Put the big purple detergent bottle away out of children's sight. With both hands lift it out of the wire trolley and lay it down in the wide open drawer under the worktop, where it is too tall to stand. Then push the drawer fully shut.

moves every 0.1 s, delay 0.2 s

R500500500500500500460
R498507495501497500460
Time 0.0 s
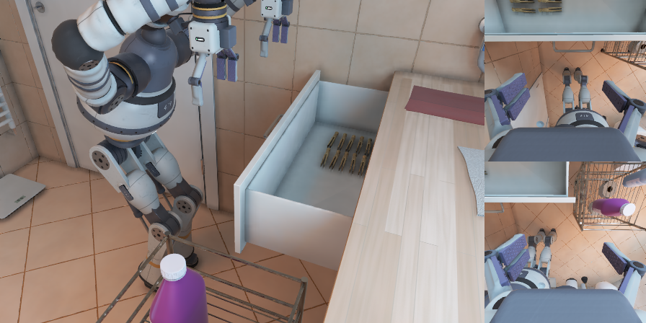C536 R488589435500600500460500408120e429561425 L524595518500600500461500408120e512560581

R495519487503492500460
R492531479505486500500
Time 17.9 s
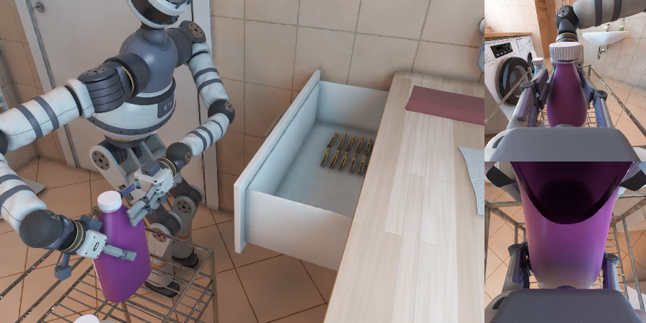C536 R430673405529580551587499451081e366613422 L436652415456505410410504544058e487651529

R527460490488501497500 L526464497492500497500
R529461491486501496500 L527466499492500496500
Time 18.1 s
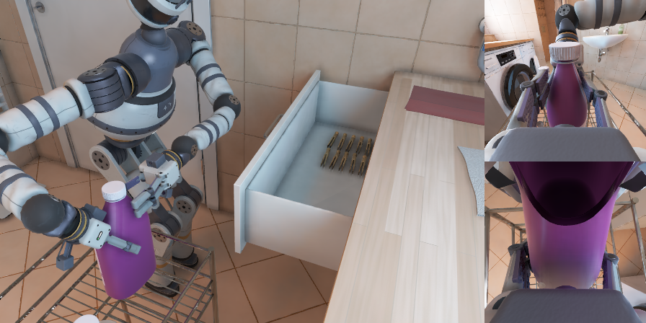C536 R435665403531583547587496451081e368613421 L440644413455502411411507545058e492645527

R530462492484501496500 L529468501492500496500
R531462494483501496500 L530471503492499495500
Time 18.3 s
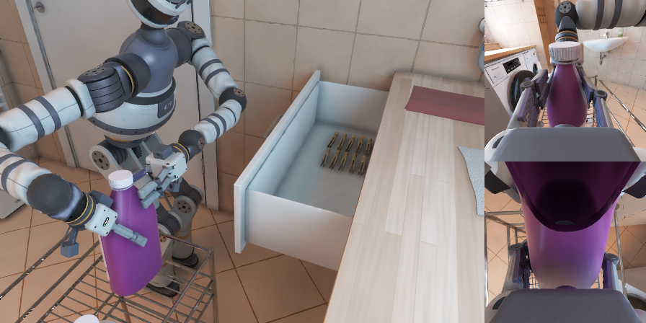C536 R440657401531586540587491451081e370612420 L445637413455499411411512545058e497639527

R530464495483502496500 L530474504492499495500
R531467496483502495500 L531478504493498495500
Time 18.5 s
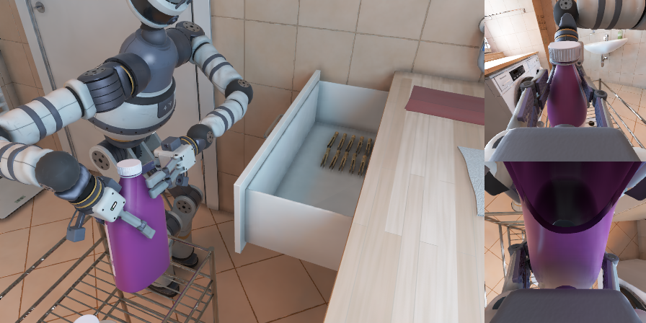C536 R446649399533590530586485452081e372611418 L451631413454495411412518544058e502632527

R532469498484502495500 L532480505494497495500
R534470499483502495500 L533482505494496494500e514490512
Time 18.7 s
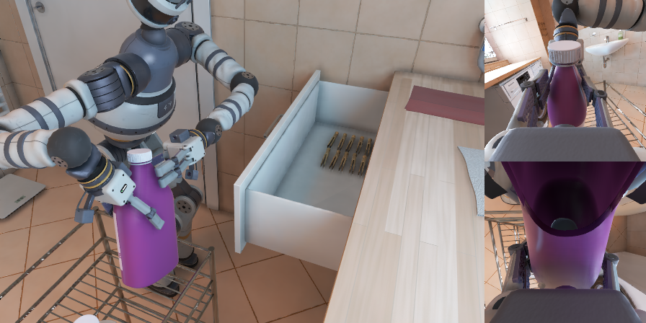C536 R452643398534592519586478454081e375610416 L457625414454491412413524543058e506627529

R534471500483502495500 L534484506495496494500e513491512
R536472501483502495500 L536486506496496495500
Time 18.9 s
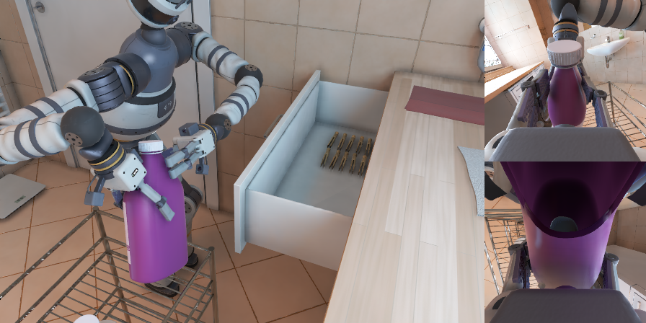C536 R458637398535593509585472456081e379609414 L462621415454489412414530541057e509622531

R537473503484502496500 L538487506497495495490
R540474504483502496500 L541488507497494495500
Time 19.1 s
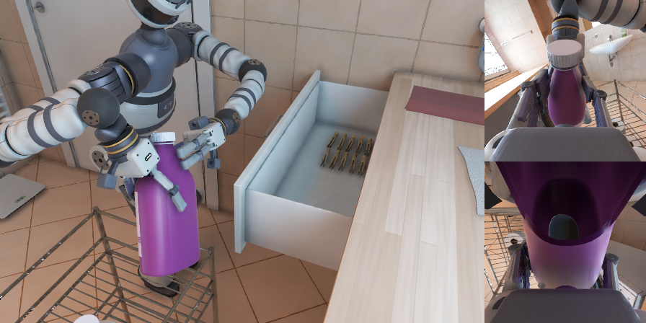C536 R465632398536593497584466458081e384607412 L469617417454488412415536539057e512619533

R542474506483502496500 L543490508498493495500
R544475508484502496500 L545490508500492495500
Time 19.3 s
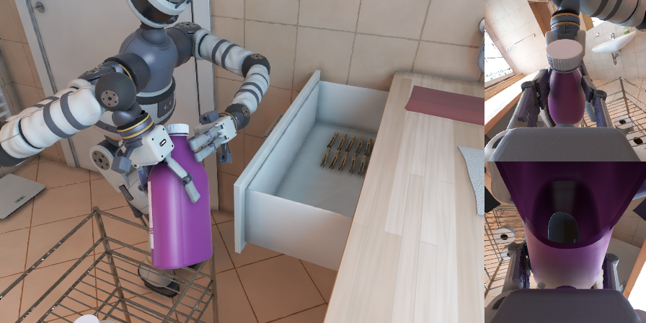C536 R472627398537592487583461461081e390605409 L476614418455487411416541536057e514616536

R545476510485502496500 L547491509502492495500
R544477512486502496500 L546492510503491496500
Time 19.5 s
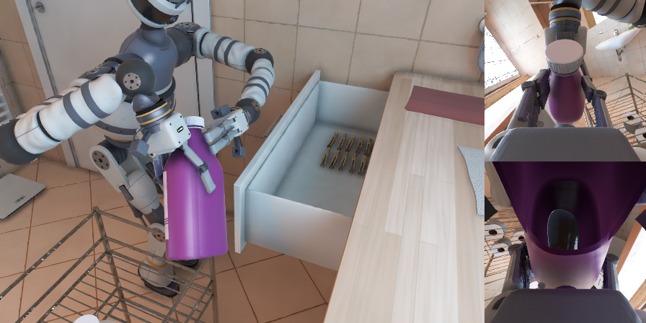C536 R480623399537589475583456465081e398602407 L484611420457486411417546532056e517613539

R543478514487502497500 L546493511504491496500
R543480517488502497500 L546494512505490497500
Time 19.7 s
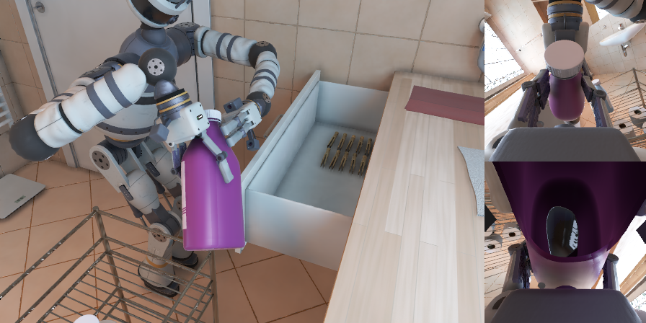C536 R489619401538586466582452468081e408599406 L492609423460489409418549529056e519608542

R543481520489502497500 L547495514507490497500e508480521
R543483523491502498500e545479515 L546496516508489497500e506478521
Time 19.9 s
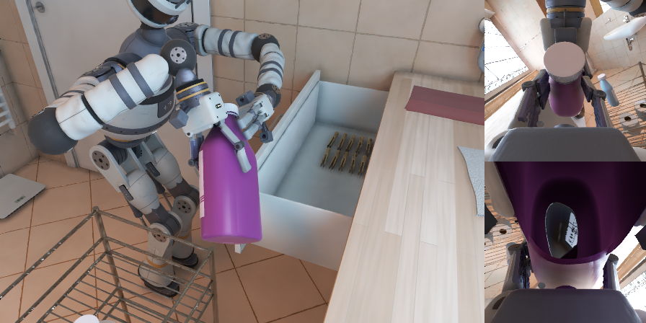C536 R497615403537583457581449472081e418595407 L501607426464491407418551527056e521603546

R542485526493502498500e542472520 L545497518509489497500e503472521
R541487529494502499500e539468525 L543497519510490497490e499468519
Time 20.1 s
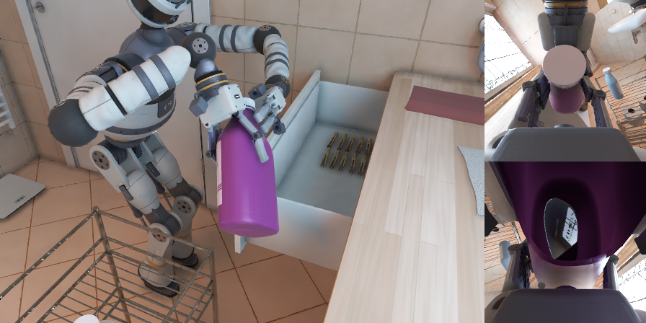C536 R505612406536579450580447474081e427592409 L509605429468496405419553525055e523598551

R539489531495502499500e538471528 L541499521511490498500
R536491533496501499500 L539500522511490498500
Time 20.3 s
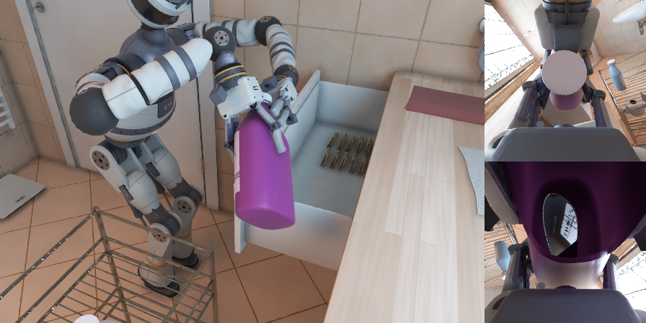C536 R514610410535576445580445475081e436587413 L518604433474502404419553523055e524592555

R532493532498501499500 L535501521510491498500
R519495523 L522503513
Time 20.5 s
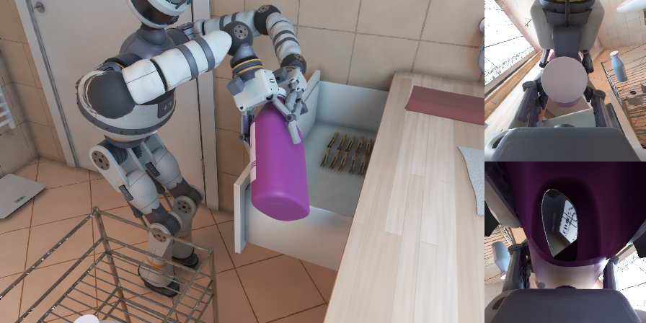C536 R521608415533574441580445476081e444581418 L525603438478510403419553524054e523585559

hold
R500497505
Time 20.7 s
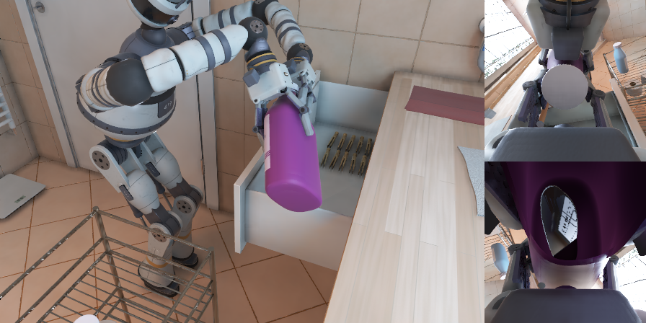C536 R528608421532573439580445476081e451578424 L532602444483517403418553524054e521578562

L501504494500497500500
hold
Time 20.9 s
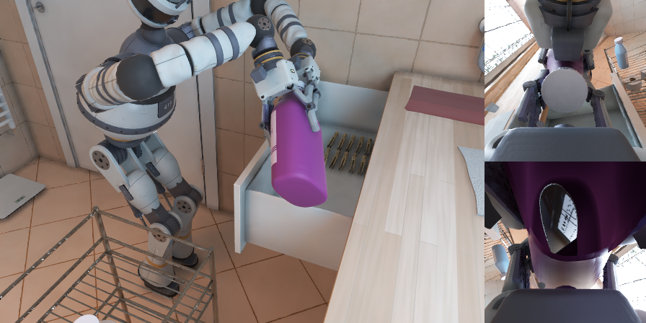C536 R530607423532573439580445476080e454578426 L534602446484519403418553524053e520576564

hold
R498497505
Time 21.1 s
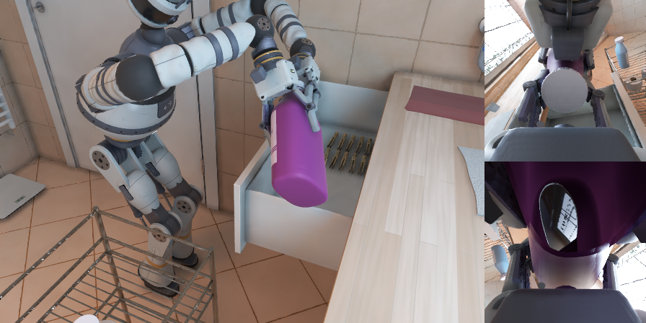C536 R530607423532573439580445476080e454578426 L534602446485519403418553523053e520576564

L501503495500498501500
hold
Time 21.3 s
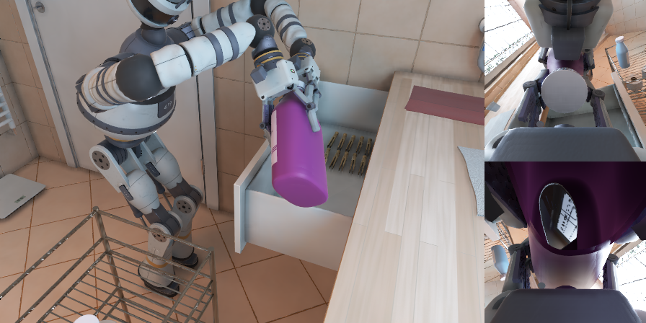C536 R530607423532572439580444476080e454578426 L534602446485519403418553523053e520576564

R499497505500499499500
hold
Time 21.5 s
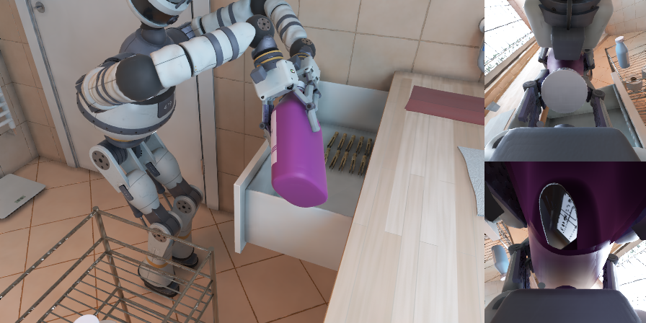C536 R530607423532573439580445476080e454578426 L534602446485519403418553523053e520576564

hold
R507498514499500500500e508493511 L509503508500499500500
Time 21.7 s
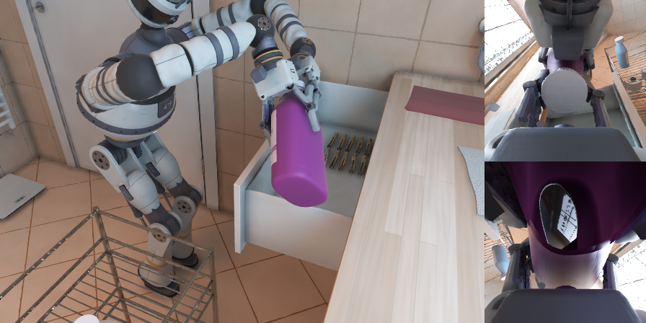C536 R530607423532573439580445476080e454578426 L535602446485519403418553523053e520576564

R517500524498501501500e519490523 L519503522501499500500
R527506536496503502500e533492537 L530511533504498500500
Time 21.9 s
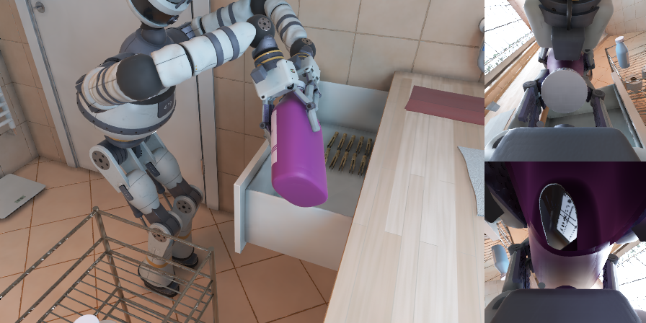C536 R530607423532572439580445476080e454578426 L535602446485519403418553523053e520576564

R531513539494504502500e537495546 L535520536507496499500
R532523539495504502500 L537531535510495498500
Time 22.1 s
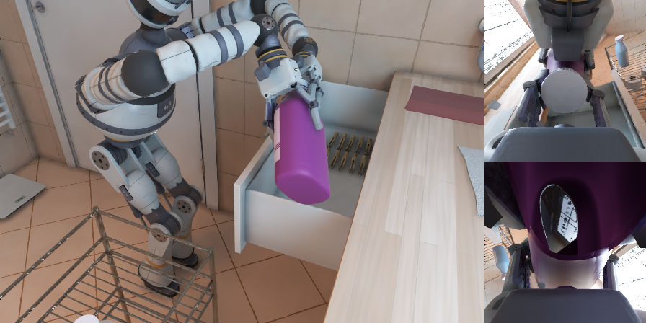C536 R533607427531572438580445475081e458576431 L538603450485520403418553523053e521576567

R532529537496503501500 L537536534513494497500
R529536533498503501500 L534542529514494496500
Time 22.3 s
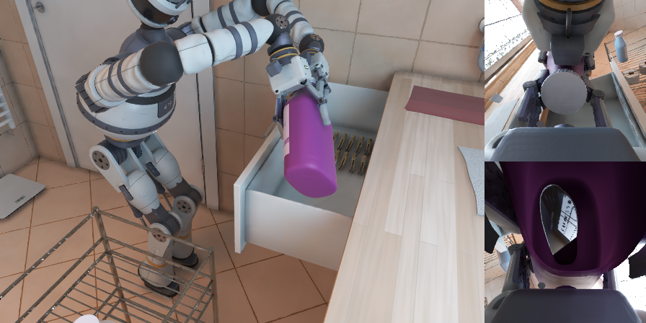C536 R539610435527571434580446474081e465575440 L544605457486523404418552524053e521575570

R526542527499502500500 L530547524514494496500
R522549520 L525553517512495497490
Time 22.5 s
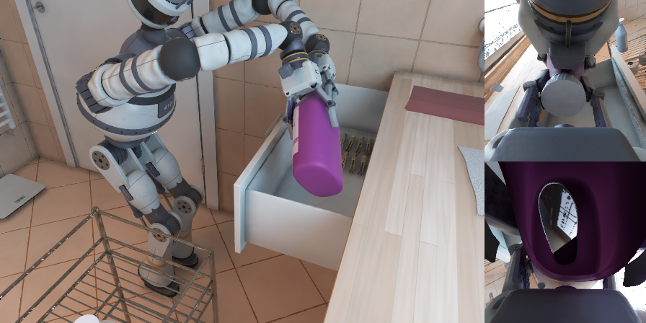C536 R546616442523569432580446472080e472577449 L551611464489530405418551525053e521574573

R518552514500500500500e517535519 L521557511509496497500e506515484
R515555507 L517560504507497498500e508523481
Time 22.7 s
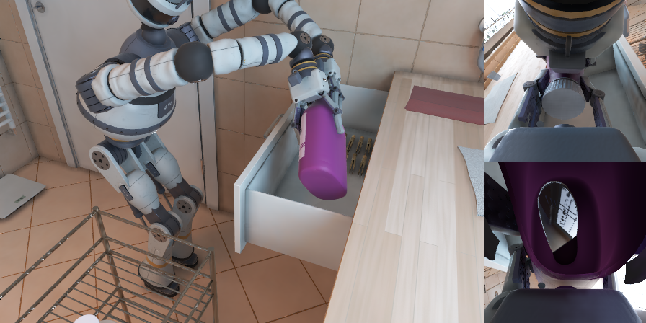C536 R551624447521569431579447470081e478583457 L556619470493538408418551527053e521574573

R513556501 L515561499505498498500e510532483
R511556496 L513562493e512541481
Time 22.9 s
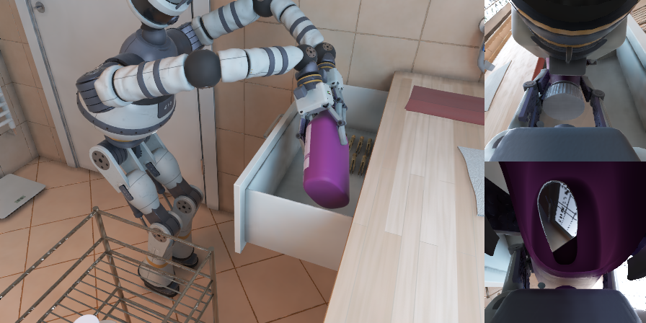C536 R555634450520569431579447469081e482590462 L560629472496543410418550528053e522577571

R511552493500498499500 L513558491503499499500
R512539499502498498500 L517548496506498497500
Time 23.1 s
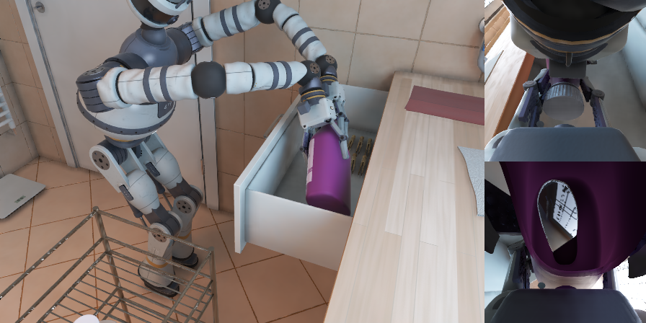C536 R557645450519570431579447469080e484597465 L563640473497546411419550529052e524583568

R514524506504497496500 L522536505508497495500
R514518513506496495500 L522531509509497494500
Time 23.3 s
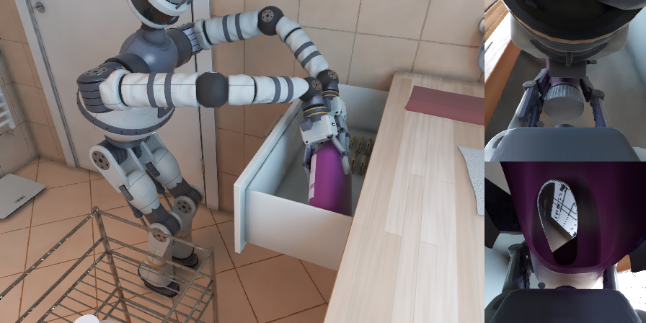C536 R560656449519570432579447468080e485605467 L566651471497547412419550529052e526591565

R515518514505494495500 L521531509509497494500
R514518513504494496500 L518530506508497494500
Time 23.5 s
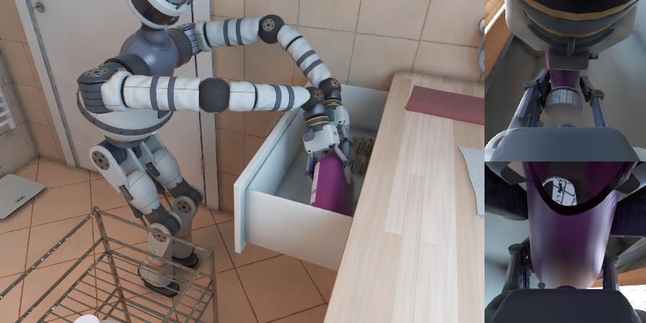C536 R562661449522571433577446467080e486608470 L570657473500550413419551530051e526595562

R511516512504494497500 L513527503506497495490
R507510509503495498500 L506519500
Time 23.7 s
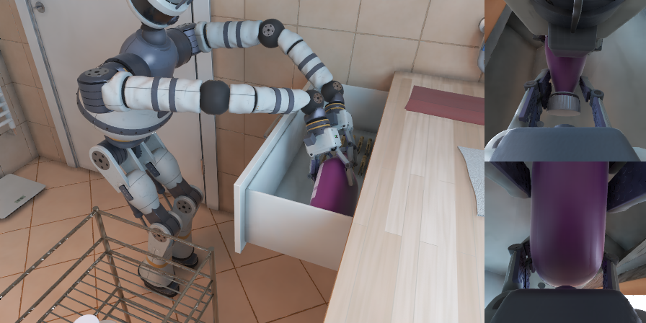C536 R565664451526572436576444467081e486611472 L575663475504554416420553530051e526598560

hold
R502502505
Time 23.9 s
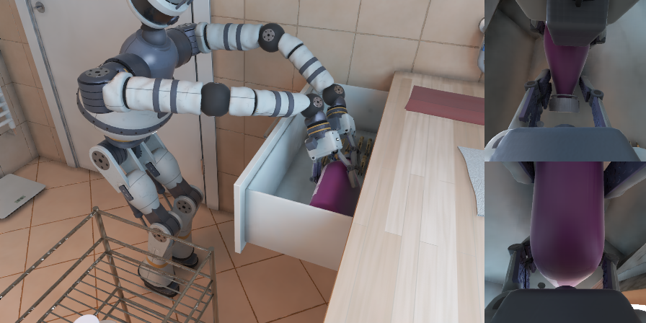C536 R567667453529573438575443468081e486613473 L578667477508557418421554530050e527601559

hold
hold
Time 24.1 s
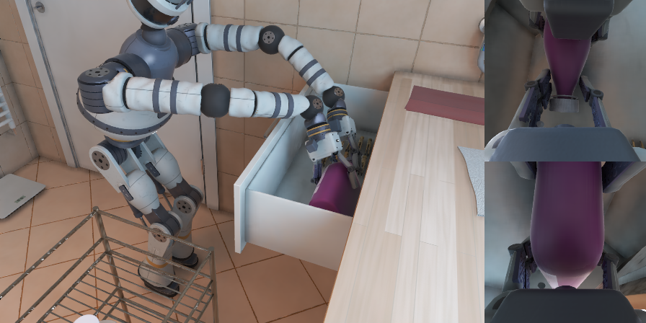C536 R568668453530573439575442468081e486613473 L579668478509557419422555530050e527602559

hold
hold
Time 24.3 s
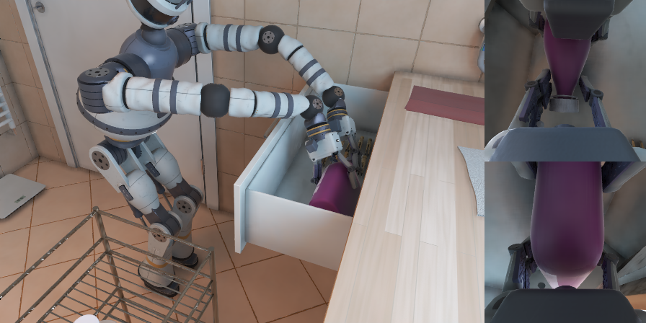C536 R568668453530573439575442468080e486613473 L579668478509557419422555530049e527602559

R502503504500497500540 L496506495502501500540
L496506495502501500540
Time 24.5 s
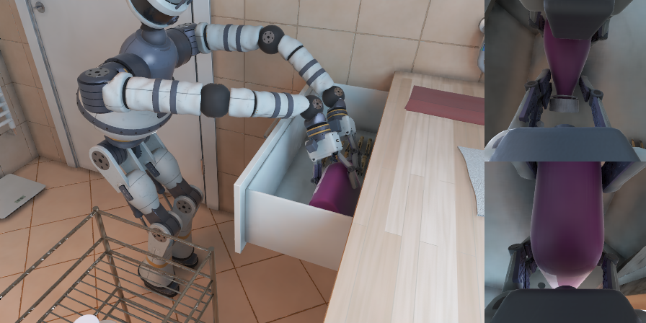C536 R568668453530573439575442468080e486613473 L579668478509557419422555530049e527602559

L496506495501501500540
L496506495501501500540
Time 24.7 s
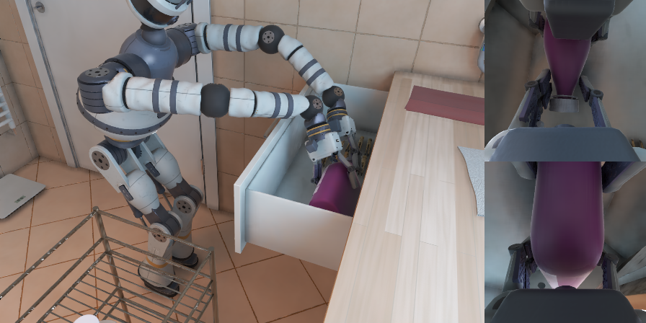C536 R568668453531573439575442468080e486613473 L579668478510558419422555529049e527602559

R500502500500499501500 L497506496502501500540
R499500498 L499501498501501500540
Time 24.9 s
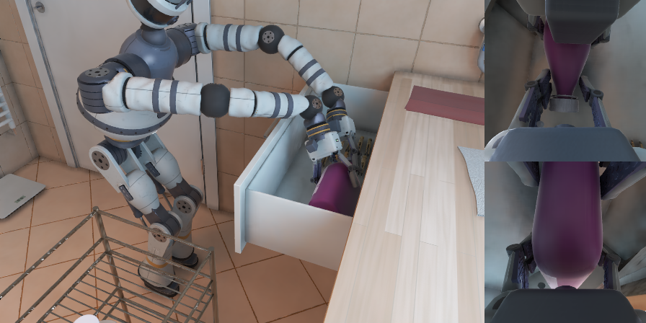C536 R568669455532573440576442469091e486613473 L579669477509557419422555530054e527602559

L500501500501500500534
hold
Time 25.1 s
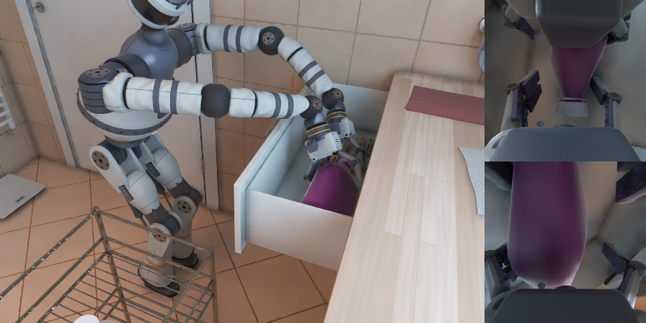C536 R568669455532573440576442469120e486613473 L578670476509558419422554531090e526602558

hold
hold
